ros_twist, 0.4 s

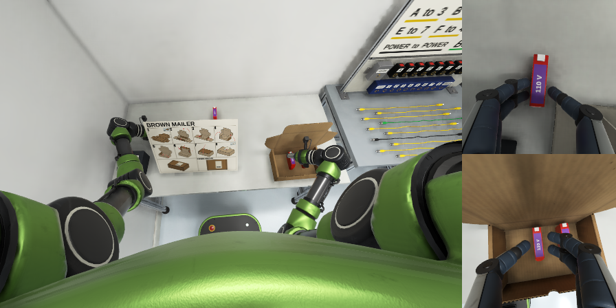R 427 -359 903, 49 -10 -86, -4 -100 9, 27, tips 0 -22 146, 12 22 147, -12 21 147. L 641 383 825, 37 -1 -93, -2 -100 0, 28, tips 0 22 145, 12 -22 146, -12 -22 147. Base. Camera 94 -5 1678, 42 -4 -91, -8 -100 0

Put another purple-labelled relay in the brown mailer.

right_twist: {linear: {x: 0.000, y: 0.000, z: 0.000}, angular: {x: 0.00, y: 0.00, z: 0.00}}
right_gripper: {position: 0.027}
right_thumb: {thumb_x: 0.000, thumb_y: 0.000, thumb_z: 0.000}
right_index: {index_x: 0.000, index_y: 0.000, index_z: 0.000}
right_middle: {middle_x: 0.000, middle_y: 0.000, middle_z: 0.000}
left_twist: {linear: {x: 0.000, y: 0.000, z: 0.000}, angular: {x: 0.00, y: 0.00, z: 0.00}}
left_gripper: {position: 0.004}
left_thumb: {thumb_x: 0.000, thumb_y: -0.007, thumb_z: 0.000}
left_index: {index_x: 0.000, index_y: 0.006, index_z: 0.000}
left_middle: {middle_x: 0.000, middle_y: 0.006, middle_z: 0.000}
cmd_vel: {linear: {x: 0.000, y: 0.000}, angular: {z: 0.000}}
